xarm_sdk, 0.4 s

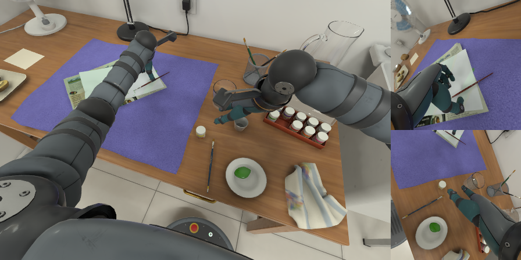R 380 -18 884, -28 -23 -93, 76 54 -36, 48, tips 69 88 87, 35 146 93, 6 155 100, -23 148 93, -49 124 82. L 588 388 789, -1 -1 -100, -52 -86 1, 29, tips 16 -13 114, 17 -72 108, 6 -44 75, -10 -40 66, -21 -39 60. Camera 121 24 1280, 50 17 -85, 32 -95 0
right.set_servo_cartesian([379.7, -18.3, 883.8, -159.0, 1.4, 125.9])
right.set_gripper_position(424)
right.move_thumb(68.5, 87.8, 86.8)
right.move_index(34.6, 146.0, 93.4)
right.move_middle(5.8, 155.4, 99.9)
right.move_ring(-22.9, 147.8, 93.1)
right.move_little(-49.1, 123.9, 81.7)
left.set_servo_cartesian([587.8, 388.1, 789.0, 179.3, 0.1, -31.2])
left.set_gripper_position(260)
left.move_thumb(15.9, -13.3, 113.9)
left.move_index(16.6, -71.7, 108.2)
left.move_middle(6.4, -43.7, 74.6)
left.move_ring(-9.7, -40.2, 65.9)
left.move_little(-21.3, -39.2, 59.5)

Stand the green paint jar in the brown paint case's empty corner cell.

right.set_servo_cartesian([379.8, -18.5, 883.7, -159.0, 1.4, 125.8])
right.move_thumb(68.3, 87.8, 86.9)
right.move_index(34.2, 145.3, 94.0)
right.move_middle(5.5, 157.0, 98.0)
right.move_little(-48.9, 123.6, 81.8)
left.set_servo_cartesian([587.7, 387.8, 781.5, 179.3, 0.1, -31.2])
left.set_gripper_position(94)
left.move_thumb(17.4, -28.7, 106.8)
left.move_index(17.9, -63.8, 108.1)
left.move_middle(6.4, -43.7, 74.7)
left.move_ring(-9.8, -39.4, 65.4)
left.move_little(-21.0, -38.9, 59.3)
